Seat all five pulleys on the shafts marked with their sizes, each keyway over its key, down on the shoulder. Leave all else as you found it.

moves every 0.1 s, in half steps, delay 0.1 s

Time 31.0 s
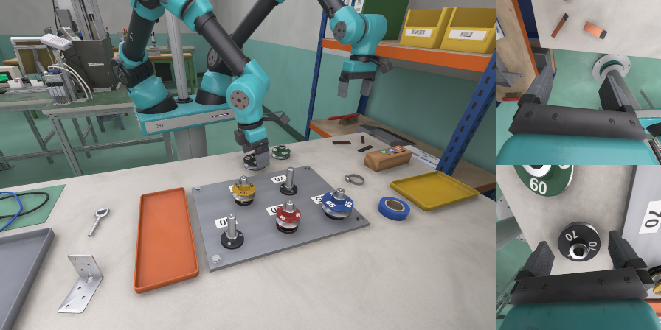C531 R506588406516598507540500408084 L593554458500600499403500477078

R500512500
hold
hold
R500498500500502500500
R500484500500506500500
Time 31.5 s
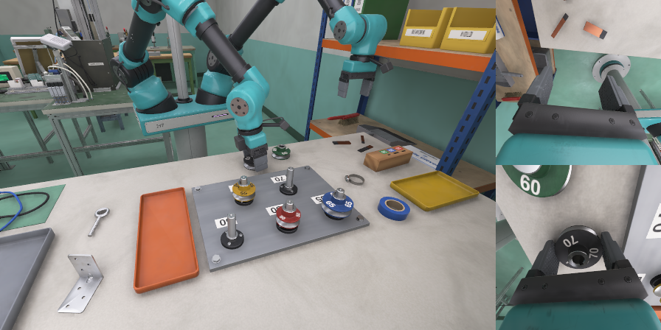C531 R506591406516598507539500408070 L593554458500600499403500477078

R502466499500510500500
R503456497500520500500
R503452492500532500500
R506448487500544500500
R510444481499552498500
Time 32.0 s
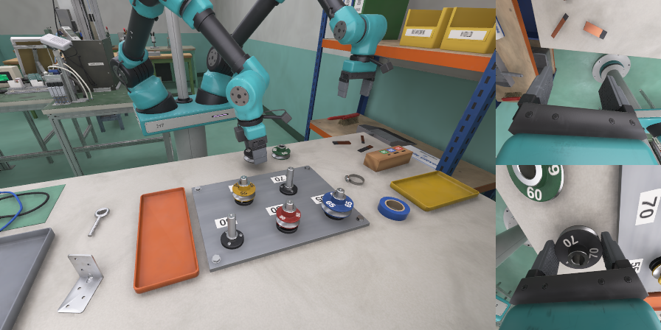C531 R507583405517598505525500403069 L593554458500600499403500477078

R515446473500556500500
R519452465500556500500
R524460457500556500500
R525470452500554500500
R528478449498556501500
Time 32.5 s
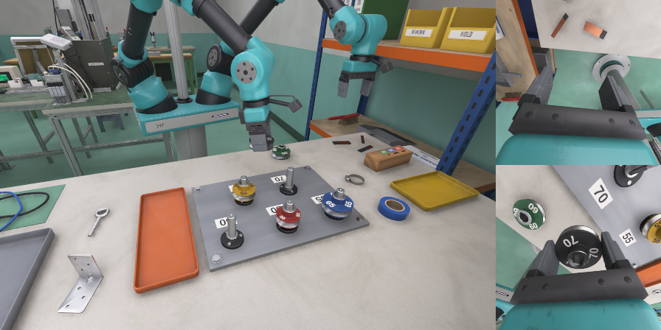C531 R511570397517598496473501404069 L593554458500600499403500477078

R529482446498556501500
R529488446500556500500
R527492447499556498500
R529494446497556499500
R529498446498556501500
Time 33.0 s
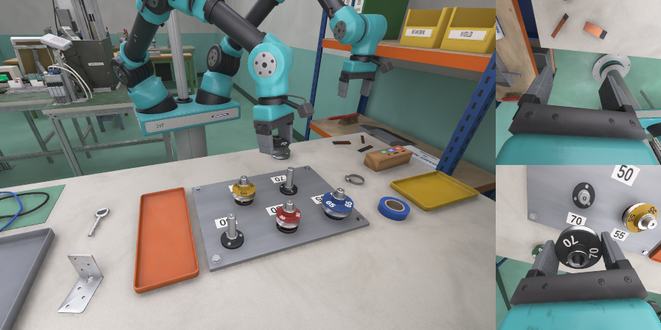C531 R519566383512599488428500431069 L593554458500600499403500477078

R526504450500552500500
R523510455499548498500
R518516468499538498500
R511518483500528500500
R503510492498516501500
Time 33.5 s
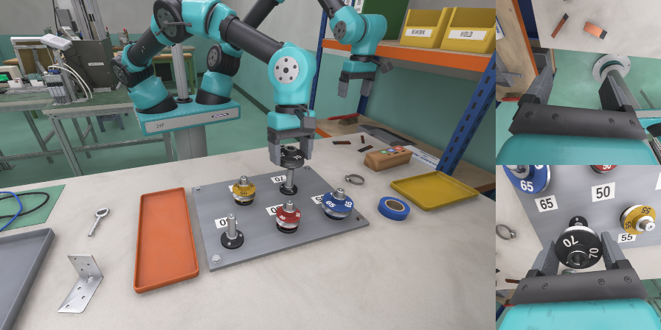C531 R525568370506599484404501470069 L593554458500600499403500477078

hold
R500498500500500500500
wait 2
R501498502
R503502501
R503504501502500499500
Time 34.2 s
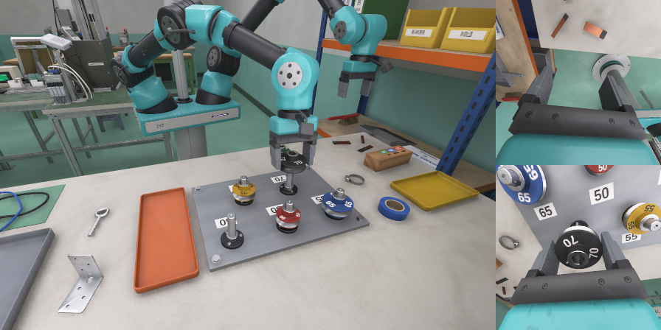C531 R526570369504598483403500477069 L593554458500600499403500477078

R501508502
R498508501
R500510500
R500508500
R500510500
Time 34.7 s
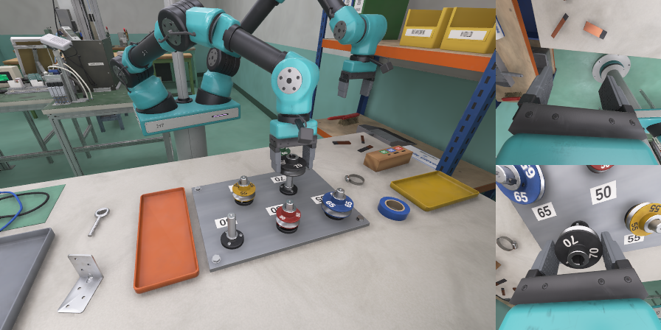C531 R526572370504599484403501477069 L593554458500600499403500477078

R500508500
R501510502
R501508502
R500510500
R500510500
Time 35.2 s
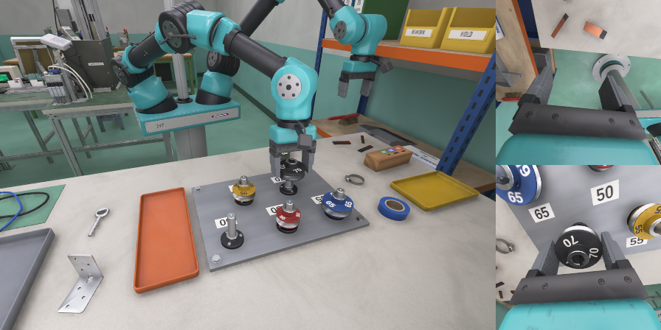C531 R526575370504599484403500477069 L593554458500600499403500477078

R501510502
R501508502
R500510500
R500510500
R501510502
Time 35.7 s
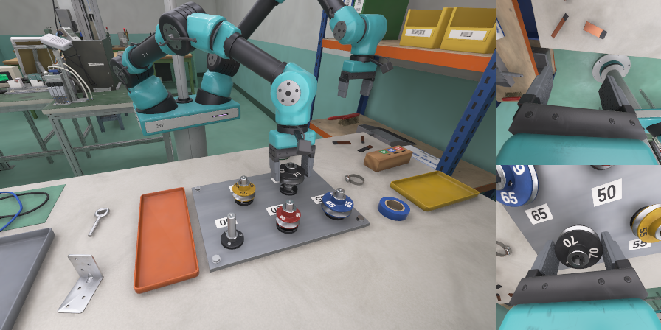C531 R526578370504599484403501477069 L593554458500600499403500477078

R501508502
R501510502
R500510500
R501510502
R501508502
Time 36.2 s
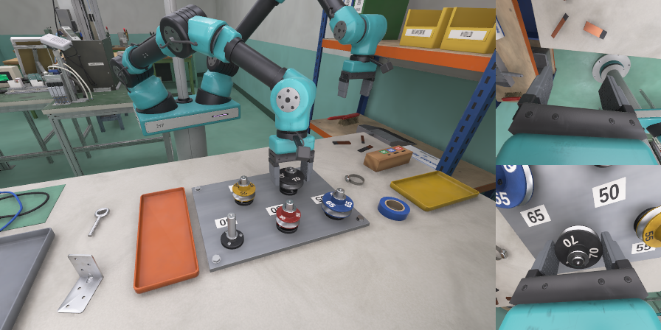C531 R526582370504599484403500477069 L593554458500600499403500477078

R501508502
R501510502
R501508502
R501506502
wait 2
R500506500500500500514
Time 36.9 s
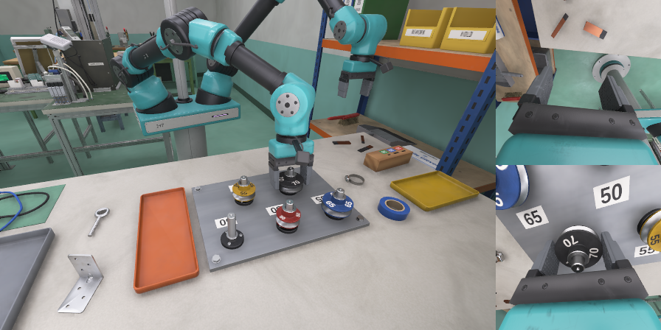C531 R526584370504599484403501477069 L593554458500600499403500477078

R500504500
R500500500
R500492500
R501478504500502500500
R501464508498508501500
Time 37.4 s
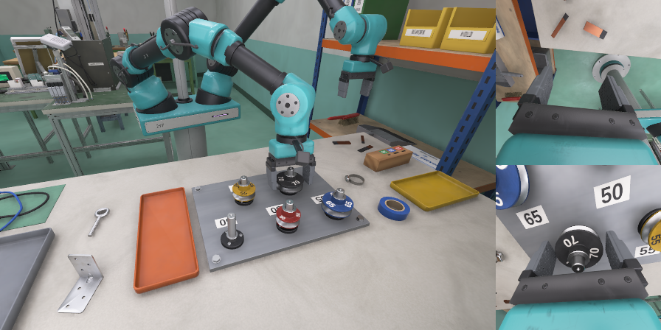C531 R526584370504599484403501477083 L593554458500600499403500477078

R500458517496518501500
R499460530496528500500
R501466553496538500500
R502472568494546500500
R502480578492550501500
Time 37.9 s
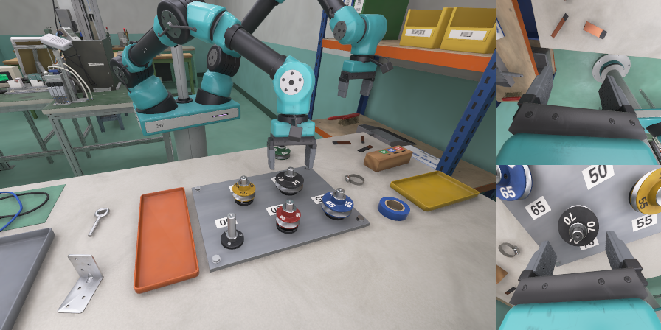C531 R526574377500598480400500498083 L593554458500600499403500477078

R500486584492552501500
R500492590493554503500
R502498589493554503500
R501504587493554503500
R500510585495552504500
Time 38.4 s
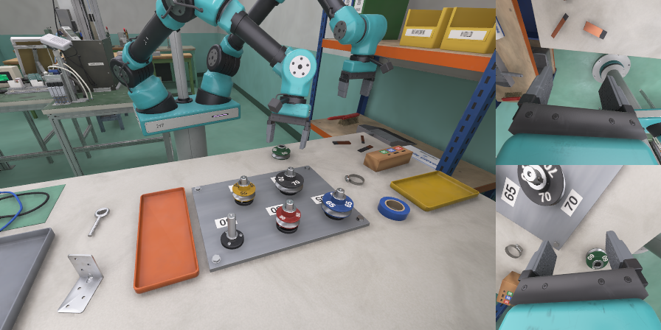C531 R526571402486596475414501550083 L593554458500600499403500477078

R501516575495546504500
R501524564496542506500
R499530541498534505500
R500532522499524503500
R499522509500514500500
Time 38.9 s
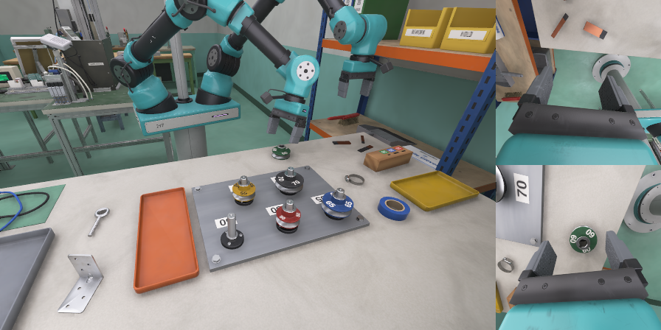C531 R526575418474594479437500578083 L593554458500600499403500477078

R501506502500504500500
hold
hold
R499518498
R499536498
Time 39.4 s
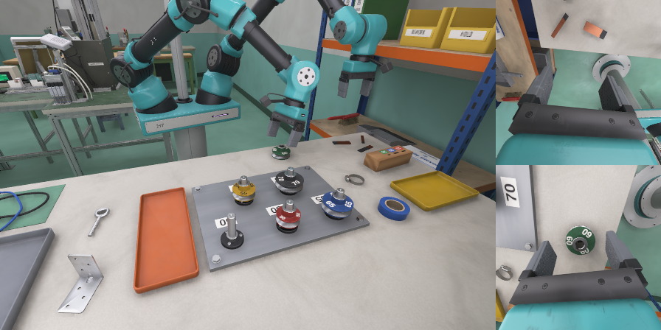C531 R526578419472594480442500581083 L593554458500600499403500477078

R497542499
R497540499500500500489
R500534500
R501524502500500500473
R500512500
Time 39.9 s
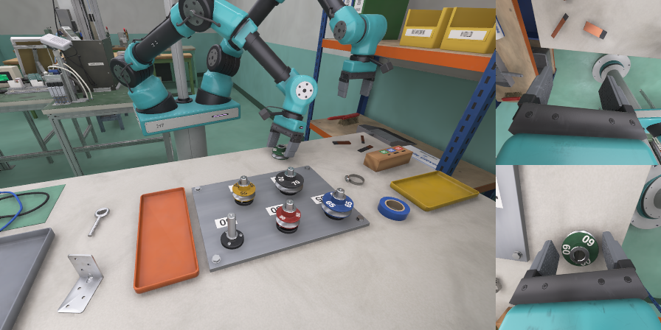C531 R526588419472594480442500581072 L593554458500600499403500477078

hold
hold
R500498500
R499480498500496500500
R497456493500488500500
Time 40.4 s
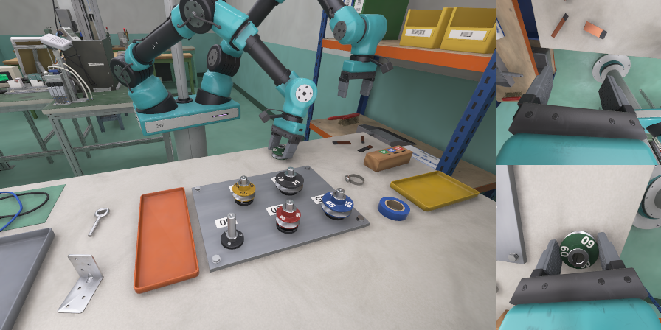C531 R526589419472594480442500581059 L593554458500600499403500477078

R494436479500476500500
R488430462500466500500
R478434438500458500500
R471446419500454500500
R466458406500452500500
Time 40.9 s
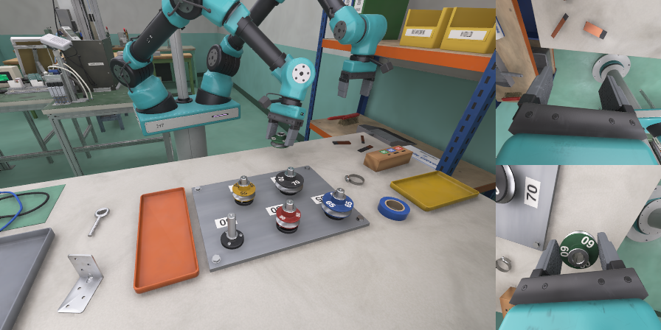C531 R523575411478594474423500564059 L593554458500600499403500477078

R466468404500450500500
R464478400500450500500
R464482400500450500500
R462486401500450500500
R462488401499452498500
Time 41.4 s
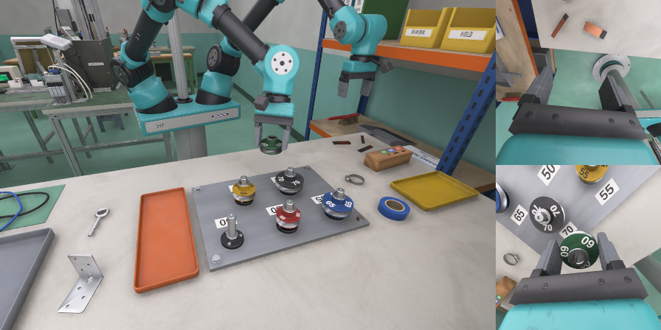C531 R514567384492594467403500523059 L593554458500600499403500477078

R463490398500450500500
R464494400500450500500
R463496403500452500500
R462498401500450500500
R463500403498450501500
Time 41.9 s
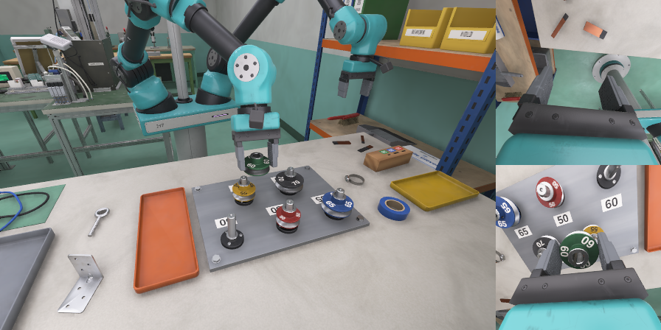C531 R503565357508594467403500476059 L593554458500600499403500477078

R464502407498454501500
R469504418500460500500
R472508432500464500500
R479514450500470500500
R487518466500478500500
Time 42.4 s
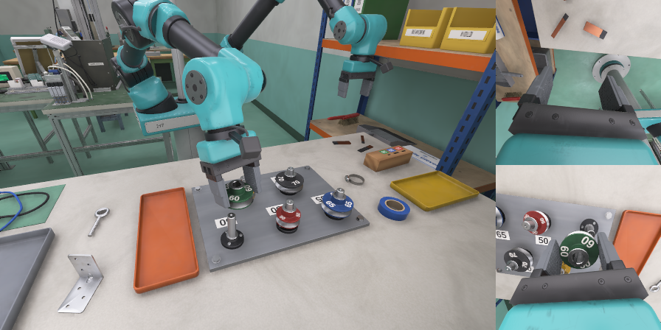C531 R495566333521594473420500439059 L593554458500600499403500477078

R494512483
R499502496498498501500
hold
R500498500
hold
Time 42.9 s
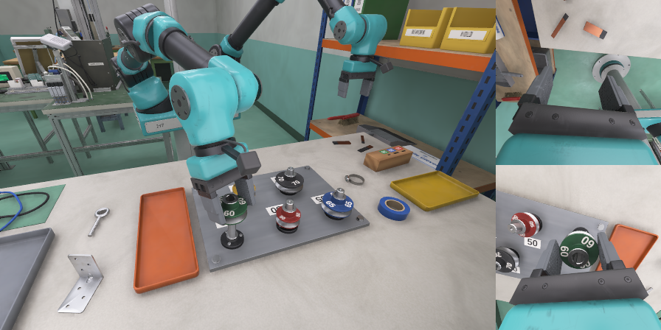C531 R493569329523594475427500432059 L593554458500600499403500477078

hold
R503502501499498498500
hold
R500506500
R500508500502500499500
